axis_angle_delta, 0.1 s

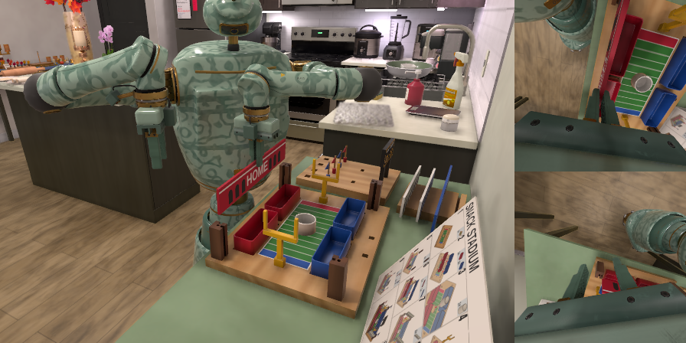R 432 -272 271, 0 0 -100, -96 26 0, 46. L 353 -17 197, -1 0 -100, 72 69 0, 6. Base. Camera 1188 -301 566, -86 29 -41, 33 95 0

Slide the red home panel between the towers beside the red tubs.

right position: 0.0 0.0 0.0
left position: -0.1 -0.2 -1.7; rotation: -0.98 0.12 -0.15 0.2; gripper: 0.0
base: 0.0 0.0 0.0
